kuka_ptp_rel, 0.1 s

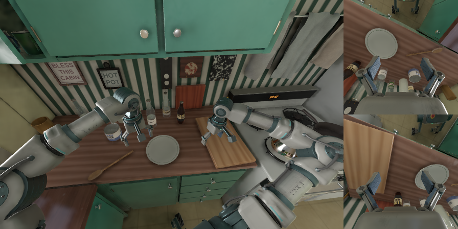R joints 6 114 14 119 119 -93 32, 336 -416 218, 0 1 -100, 0 100 1, 96. L joints 129 4 -97 74 -54 97 -111, 446 -73 302, 0 1 -100, 0 100 1, 96. Torso joints 348. Base. Camera 88 -59 749, 66 -33 -67, -45 -89 -1

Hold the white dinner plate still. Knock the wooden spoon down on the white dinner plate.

R: PTP_REL {A1 0.72, A2 -0.78, A3 -0.69, A4 -0.29, A5 -0.49, A6 -0.46, A7 -0.50}
L: PTP_REL {A1 0.02, A2 -0.84, A3 -0.02, A4 -0.77, A5 0.03, A6 0.18, A7 0.05}
SET_base({forward -0.2, left 1.2, turn_left 0.01})
